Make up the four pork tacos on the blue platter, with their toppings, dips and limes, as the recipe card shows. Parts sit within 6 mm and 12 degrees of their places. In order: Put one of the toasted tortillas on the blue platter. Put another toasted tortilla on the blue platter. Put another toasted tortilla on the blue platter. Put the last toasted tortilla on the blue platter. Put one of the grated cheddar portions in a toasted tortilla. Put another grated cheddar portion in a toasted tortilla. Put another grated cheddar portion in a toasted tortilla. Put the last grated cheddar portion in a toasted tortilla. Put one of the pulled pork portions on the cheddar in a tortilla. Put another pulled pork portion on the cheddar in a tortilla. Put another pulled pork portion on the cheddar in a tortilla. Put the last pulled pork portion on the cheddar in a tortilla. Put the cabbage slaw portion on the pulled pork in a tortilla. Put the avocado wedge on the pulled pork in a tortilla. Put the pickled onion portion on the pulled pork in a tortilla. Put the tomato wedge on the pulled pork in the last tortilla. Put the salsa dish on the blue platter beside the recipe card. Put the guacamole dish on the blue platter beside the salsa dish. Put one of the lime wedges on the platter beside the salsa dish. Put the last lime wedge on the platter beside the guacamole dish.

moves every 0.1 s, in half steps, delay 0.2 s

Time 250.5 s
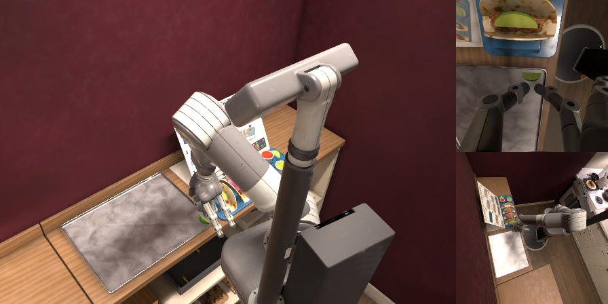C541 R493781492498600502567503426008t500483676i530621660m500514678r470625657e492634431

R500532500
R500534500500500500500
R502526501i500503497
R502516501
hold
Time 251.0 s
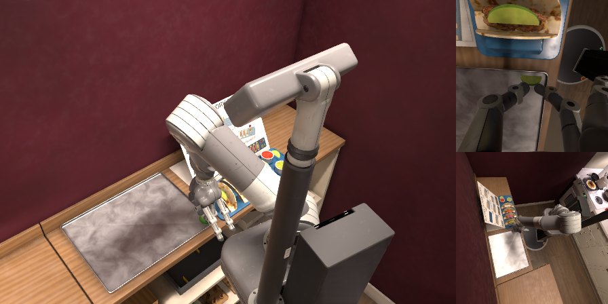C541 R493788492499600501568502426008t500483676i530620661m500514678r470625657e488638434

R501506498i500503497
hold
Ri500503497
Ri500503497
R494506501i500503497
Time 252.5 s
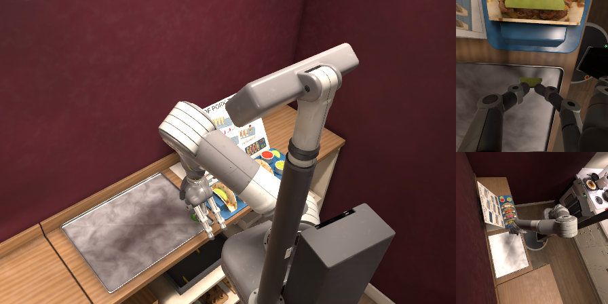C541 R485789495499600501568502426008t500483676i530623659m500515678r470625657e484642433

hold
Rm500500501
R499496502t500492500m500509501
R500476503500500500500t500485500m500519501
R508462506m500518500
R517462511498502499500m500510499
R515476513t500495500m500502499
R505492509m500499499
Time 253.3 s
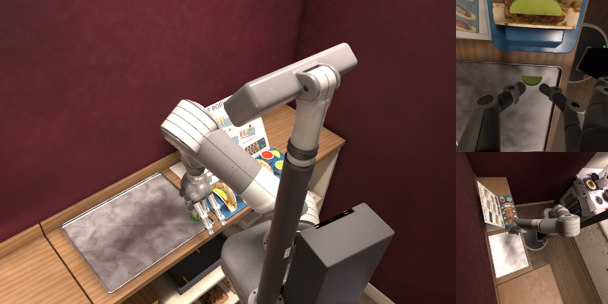C541 R485785495499600501568502426032t500473676i530623659m500528679r470625657e486639432

hold
R501500498
hold
hold
hold
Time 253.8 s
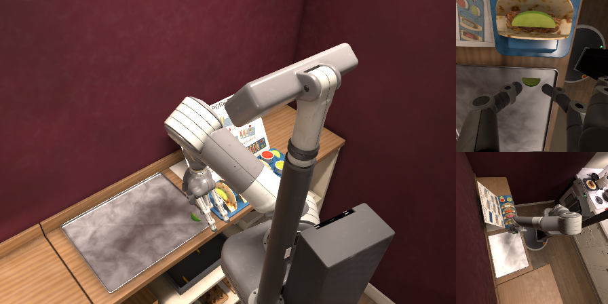C541 R487782497500600500567500426039t500468676i530623659m500530678r470625657e487638432

R500514500
R500530500
R500542500
R500546500
R500536500
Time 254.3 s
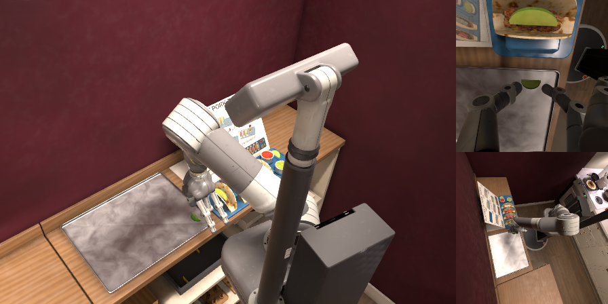C541 R487786497500600500567500426039t500468676i530623659m500530678r470625657e486640433

R500522500
R500508500
hold
hold
Rt500505500i500502498m500496500
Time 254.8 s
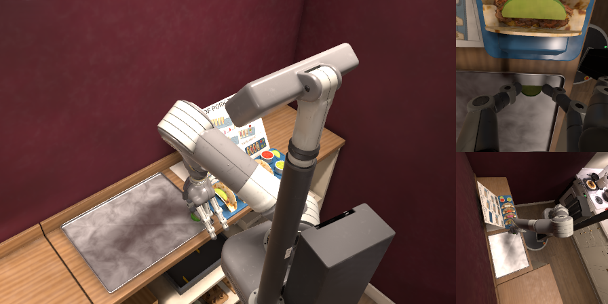C541 R487792497500600501567501426039t500468676i530623659m500530678r470625657e483644438

hold
hold
Rt500505500m500496500
Rt500505500m500496500
Rt500505500m500496500
Rt500506500m500496500
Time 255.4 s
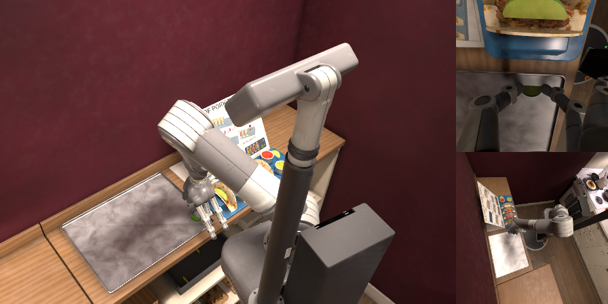C541 R487792497499600501567501426033t500471676i530622659m500527678r470625657e483644438

Rm500496501
Rt500502500m500496501
R503506497t500503499i500502498m500497499r500499501
Rt500506497i500499500m500493497r500494505
Rt500509497i500495504m500489496r500493506
Rt500509497i500492506m500489496r500493506
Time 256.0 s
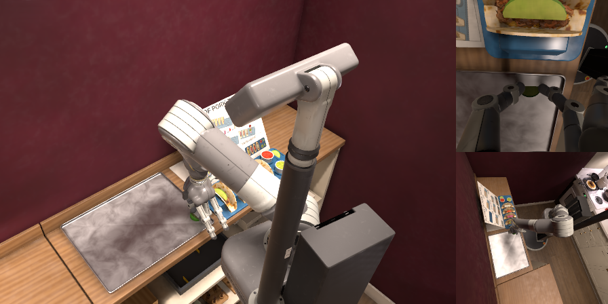C541 R487792497499600501567501426026t500474677i530622659m500522678r470625657e483644438

Ri500493505r500492506
Ri500495503r500492506
Ri500499501r500492506
Rr500492505
R501498498i500503498r500492505
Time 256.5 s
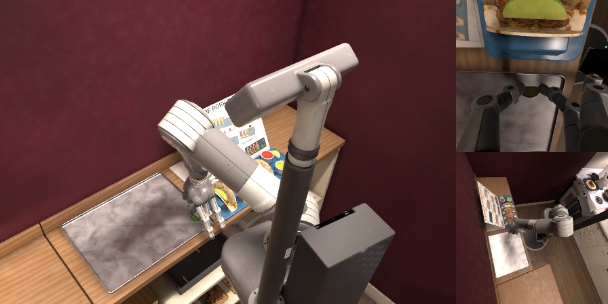C541 R487792497499600501567501426025t500474676i530608670m500522678r470615664e483644438

R501488498r500492505
R500468500r500492505
R500448500
R506434505500496500500
R515428513500486500500
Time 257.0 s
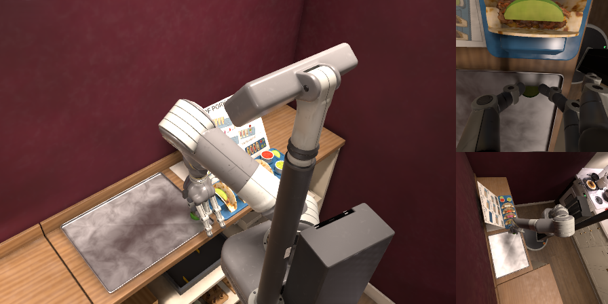C541 R487789497500600501567501426025t500475676i530606672m500522678r470603673e484642436

R538436529500464497500
R567452550499436494500
R584472567499420494500
R592488574501414493500
R593496572502412494500
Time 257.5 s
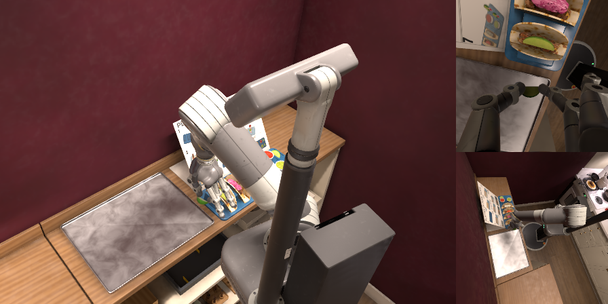C541 R496772503501600501585500448025t500475676i530605672m500522678r470599675e497631436

R589498566504416495500
R585498563505420497500
R580500561505424497500
R576500558505428497500
R573500556504432498500
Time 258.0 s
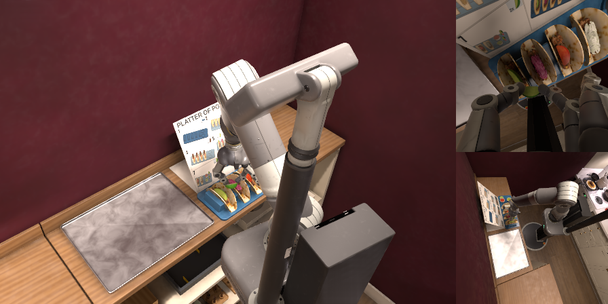C541 R521770523503600505596496526025t500475676i530605672m500522678r470599675e513626455

R569498552504434498500
R569498549506436499500
R567498550504438501500
R569500549504438501500
R567502550504438501500
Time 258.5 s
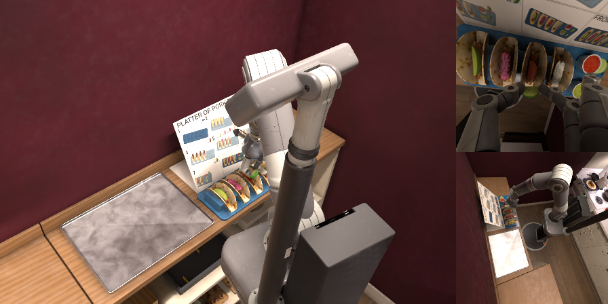C541 R540770538499599511560492579025t500475676i530605672m500522678r470599675e531625469

R567502550504436501500
R569502552503436503500
R573504556505432504500
R580508561505426504500
R582514560505426504500
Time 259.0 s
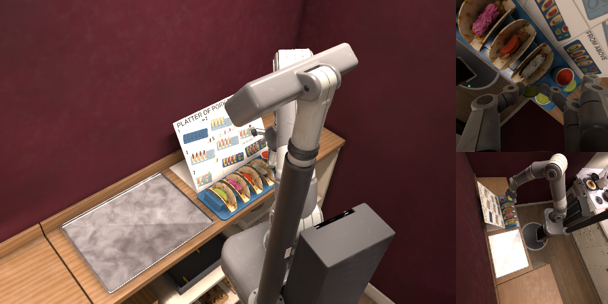C541 R559771552491599511504490599025t500475676i530605672m500522678r470599675e550629480

R576526558503430505500
R566534549502440504500
R541536532503460503500
R517530514502482501500
R505516504
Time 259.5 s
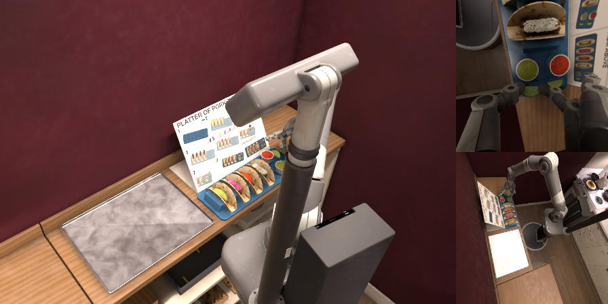C541 R578775567483598505446486583025t500475676i530605672m500522678r470599675e572643494

R500504500501500498500
R500500500
hold
hold
Ri500502499r500502498
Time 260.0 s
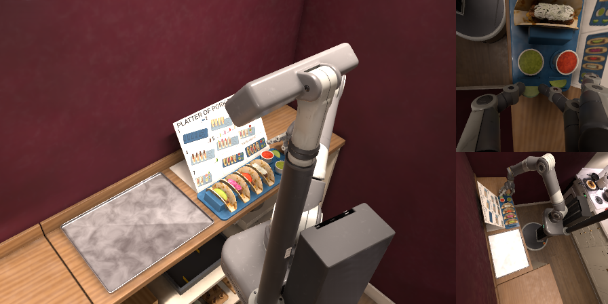C541 R582780570481598503435486575025t500475676i530605672m500522678r470599675e575647497

Rr500506497
hold
Ri500502499r500506497
Ri500502499r500505497
Ri500502499
Ri500502499r500504497
hold
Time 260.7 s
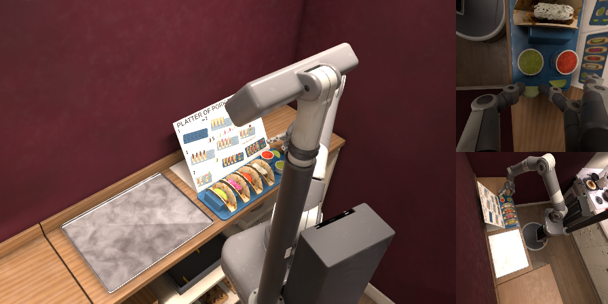C541 R582780570482598503436486575025t500475676i530608670m500522678r470607671e575647496

hold
R500512500502498501500
R502524501
R502530501e501518514
R500526503e499516514
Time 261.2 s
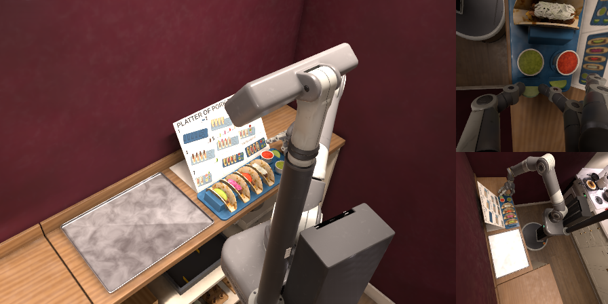C541 R582782570481598503435485575025t500475676i530609669m500522678r470610668e575647497

R500522500e501512508
R500516500
hold
R500502500i500502499r500505496
hold
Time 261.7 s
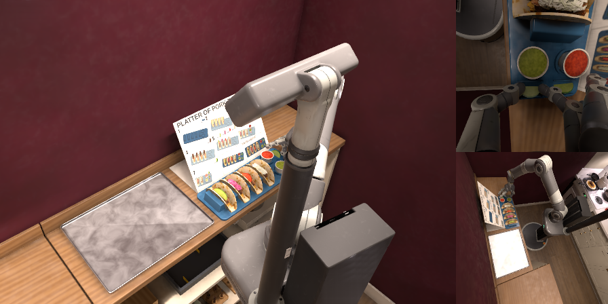C541 R582788570481598503435485575025t500475676i530609669m500523678r470610668e576651500

Ri500502499r500505496
Rt500505498i500502499m500492497
Rt500501500i500501499m500497499r500499501
Rt500499500m500501500r500497502
Rt500497500m500502500
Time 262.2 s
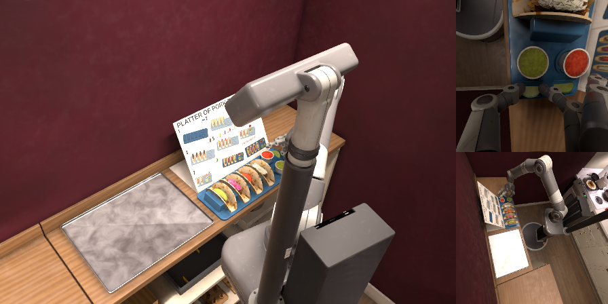C541 R582788570481598503435485574025t500475676i530611668m500523678r470615664e576651500

Rt500496500m500504500
Rt500495500i500503498m500504500
Rt500495501
Rt500494501
R500498500i500503498
